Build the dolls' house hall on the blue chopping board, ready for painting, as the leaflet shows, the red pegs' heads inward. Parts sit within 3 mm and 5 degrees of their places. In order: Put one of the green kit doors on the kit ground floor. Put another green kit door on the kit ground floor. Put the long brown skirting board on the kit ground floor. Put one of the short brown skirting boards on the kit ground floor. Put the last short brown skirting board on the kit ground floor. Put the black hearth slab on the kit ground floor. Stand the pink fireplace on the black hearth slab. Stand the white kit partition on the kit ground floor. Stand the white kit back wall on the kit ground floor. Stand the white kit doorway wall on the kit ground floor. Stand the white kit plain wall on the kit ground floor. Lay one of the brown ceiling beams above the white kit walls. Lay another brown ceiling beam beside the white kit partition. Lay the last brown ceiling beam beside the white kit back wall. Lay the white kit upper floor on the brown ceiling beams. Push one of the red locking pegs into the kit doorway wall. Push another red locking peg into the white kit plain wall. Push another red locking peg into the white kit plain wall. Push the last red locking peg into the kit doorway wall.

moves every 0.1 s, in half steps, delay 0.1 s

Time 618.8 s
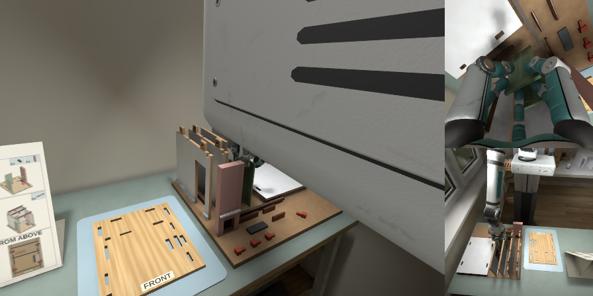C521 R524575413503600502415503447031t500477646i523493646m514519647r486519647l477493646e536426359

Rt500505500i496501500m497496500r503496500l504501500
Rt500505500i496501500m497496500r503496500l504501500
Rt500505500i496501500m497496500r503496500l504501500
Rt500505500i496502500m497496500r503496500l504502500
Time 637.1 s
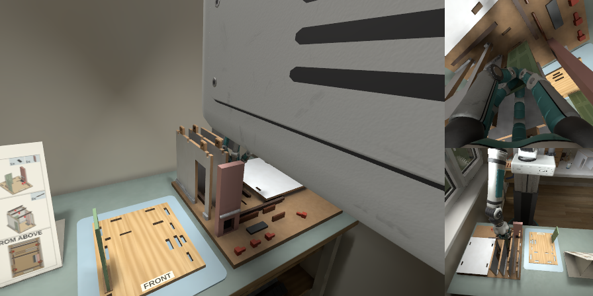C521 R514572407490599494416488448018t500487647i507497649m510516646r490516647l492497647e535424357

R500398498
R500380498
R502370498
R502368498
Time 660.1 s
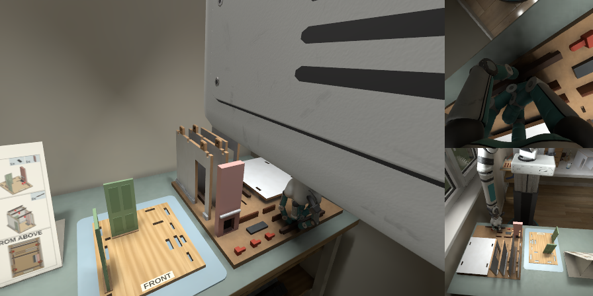C521 R559610384500600500447500585021t500485641i480507592m512516648r488517647l514504619e559447367

hold
hold
R500482498t500502499
R500460498
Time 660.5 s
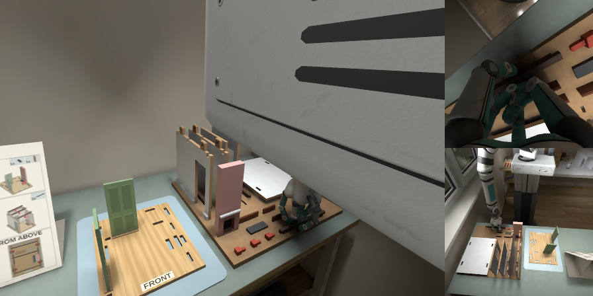C521 R559610384500600500447500585023t500482646i480507592m512516647r488516646l514504619e559446367

R498436500500506500500
R496418501500512500500
R491418502498526500500
R485430503496542499500
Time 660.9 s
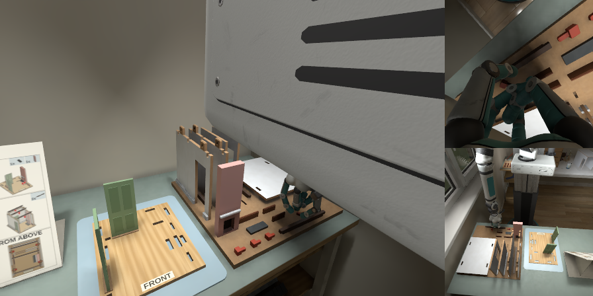C521 R559595384500600500453500588022t500484645i480507592m512516647r488516646l514504619e558431363

R478446506494560497500
R473458511494572497500
R471470511495580495500t500501499
R471478511495582495500
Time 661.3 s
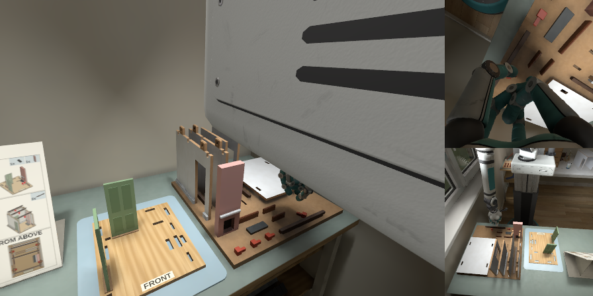C521 R554584386501600496498504600022t500484645i480507592m512516647r488516646l514504619e553424360

R471486511497582493500
R470492511497584493500
R470498509496584491500
R470500509496582491500
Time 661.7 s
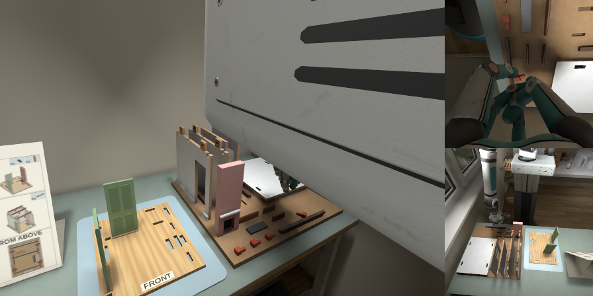C521 R547582389503600492557505582021t500485644i480507592m512516647r488516646l514504619e548424360

R468502506498582491500
R468506506498582489500
R469512504498582487500
R467516502498582487500
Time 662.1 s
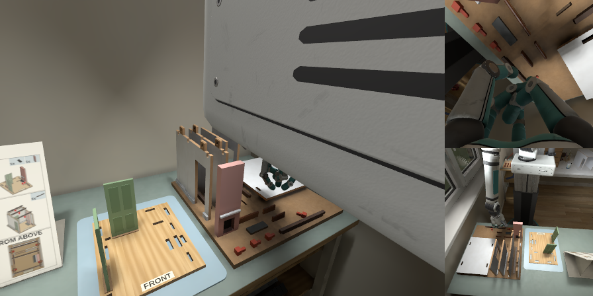C521 R541583390504599488591501540021t500485644i480507592m512516647r488516646l514504619e544426360

R465520502499582486500
R464526499499582486500
R464532497501582486500
R464538495501580484500
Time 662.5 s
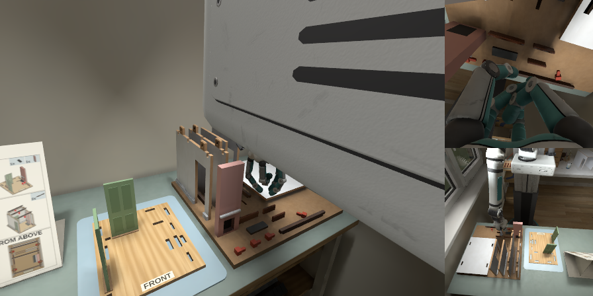C521 R533588391506598483598491480021t500485644i480507592m512516647r488516646l514504619e538432362

R464540495499578484500
R466538496499572484500
R472534495501558486500
R480532496502542490500
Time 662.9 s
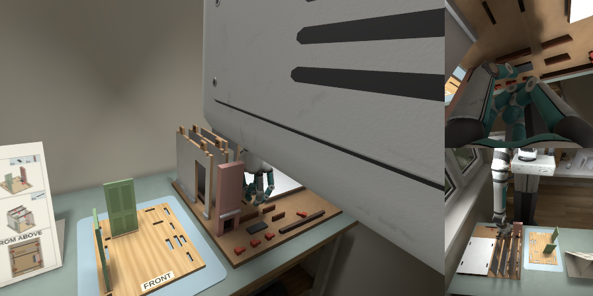C521 R525596390507597479569480430021t500485644i480507592m512516647r488516646l514504619e532442363

R490532498501524496500
R498530498
R502518498
R502506500
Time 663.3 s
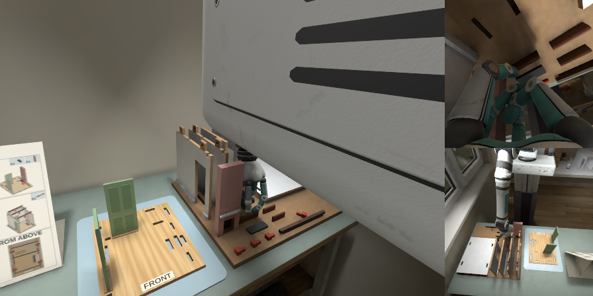C521 R522604389507597477552477418021t500485644i480507592m512516647r488516646l514504619e530450364

hold
hold
R502508498
R501518496
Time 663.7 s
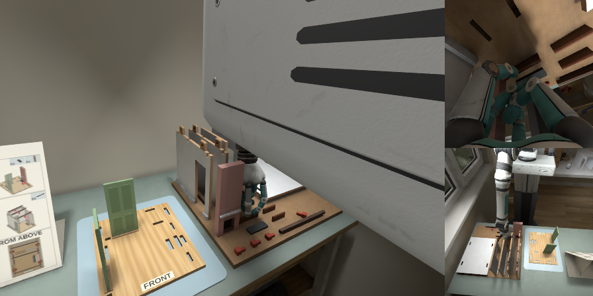C521 R522605390507597478553477418021t500485644i480507592m512516647r488516646l514504619e530451364

R501522496
R500522498
hold
R502504498
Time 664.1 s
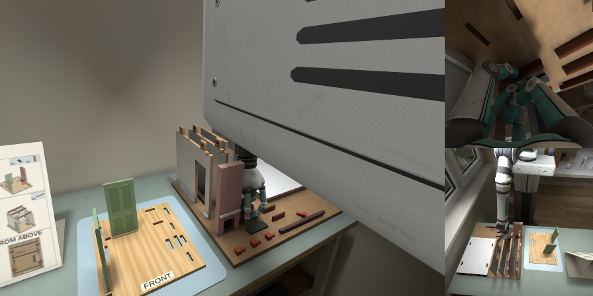C521 R522610389507597478553477418021t500485644i480507592m512516647r488516646l514504619e529455365

hold
hold
Rt500508501m496495500r504495500
Rt500509501
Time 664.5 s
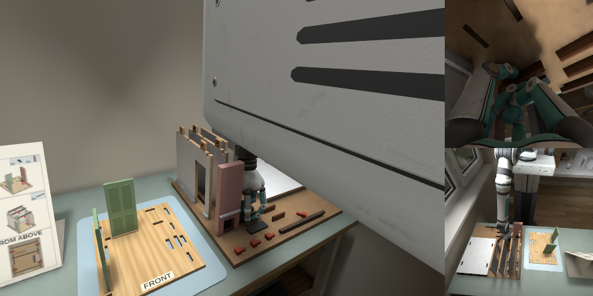C521 R522610389507597478553477418021t500485644i480507592m512516647r488516646l514504619e530455365

Rt500508500m496495500r504495500
Rt500503500m496495500r504495500
Rt500506497m496495499r504495499
Rt500509494m497494499r504494499
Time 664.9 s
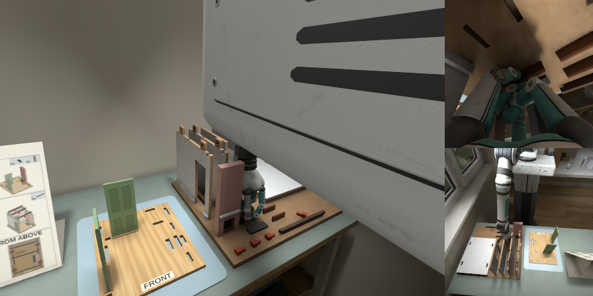C521 R522610389507597478553477418008t500492646i480507592m508511648r492511648l514504619e530455365

Rm497494499r503494499
Rm497493498r503493498
Rt500509494r504491497
Rt500509494
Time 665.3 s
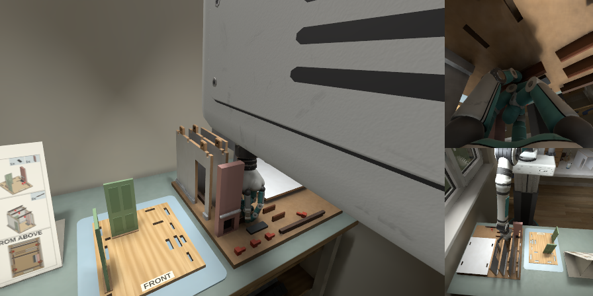C521 R522610389507597478553477418006t500494644i480507592m507511650r493511650l514504619e530455365

hold
hold
R500482498
R500466498
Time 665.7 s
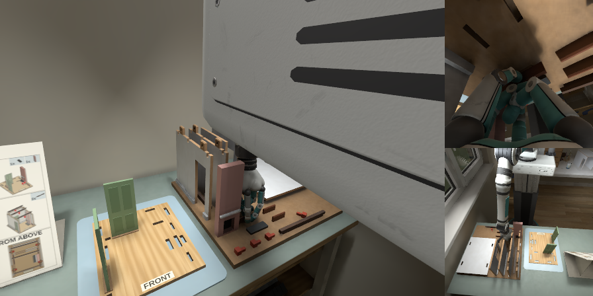C521 R522610389507597478553477418005t500495644i480507592m507511650r493511650l514504619e530454365

R502444498
R502424498
R502398500
R502382500
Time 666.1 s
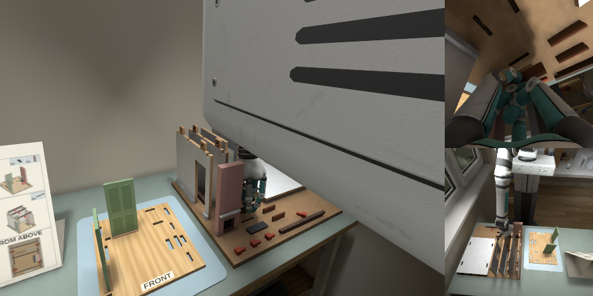C521 R522599389507597478553478418005t500495644i480507592m507511650r493511650l514504619e530444363

R502372498
R500368498
R500368498
R500370498
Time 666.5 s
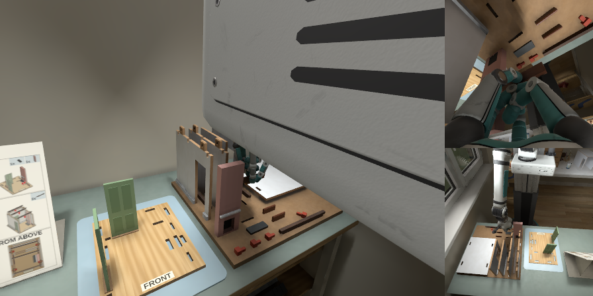C521 R522568389507597478553478418005t500496644i480507592m507512650r493511650l514504619e533416352

R493382495500494500500
R482400488502486500500
R465426481502476500500
R450452472502468498500
